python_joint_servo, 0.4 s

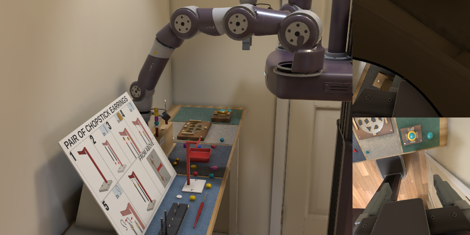R joints 40 -6 16 135 -1 35 -39, 239 -338 1128, 0 -1 -100, 0 -100 1, 94. L joints -10 82 -3 71 -7 25 36, 563 114 824, 10 4 -99, 34 -94 0, 21. Torso joints 823. Base. Camera 117 1372 1389, 23 -92 -31, -97 -23 -2
right.servo_j([0.692, -0.098, 0.278, 2.354, -0.010, 0.606, -0.685])
right.gripper.move(0.094)
left.servo_j([-0.171, 1.432, -0.055, 1.241, -0.131, 0.431, 0.633])
left.gripper.move(0.021)
torso.move(0.823)
base.move(0.000, 0.000, 0.000)

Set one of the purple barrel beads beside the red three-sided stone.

right.servo_j([0.689, -0.096, 0.278, 2.351, -0.011, 0.606, -0.680])
left.servo_j([-0.168, 1.466, -0.052, 1.210, -0.132, 0.420, 0.632])
